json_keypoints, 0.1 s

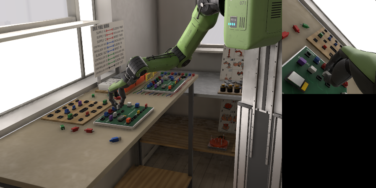R 375 -447 64, -11 -13 -98, 55 -83 5, 4, tips 15 36 124, 23 55 125, 6 55 125, -10 42 56. Base. Camera 1061 755 545, -54 -79 -30, -82 57 -4
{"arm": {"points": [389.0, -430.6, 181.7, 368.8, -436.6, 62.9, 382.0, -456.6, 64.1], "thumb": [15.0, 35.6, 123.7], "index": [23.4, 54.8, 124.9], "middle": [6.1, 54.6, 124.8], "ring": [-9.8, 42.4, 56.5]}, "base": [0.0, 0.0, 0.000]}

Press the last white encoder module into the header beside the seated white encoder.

{"arm": {"points": [387.0, -432.5, 169.9, 370.1, -438.2, 50.8, 381.2, -454.9, 51.8], "thumb": [16.2, 50.6, 118.7], "index": [21.8, 47.5, 121.9], "middle": [5.1, 45.5, 119.8], "ring": [-10.8, 43.4, 55.5]}, "base": [0.1, 0.0, 0.000]}
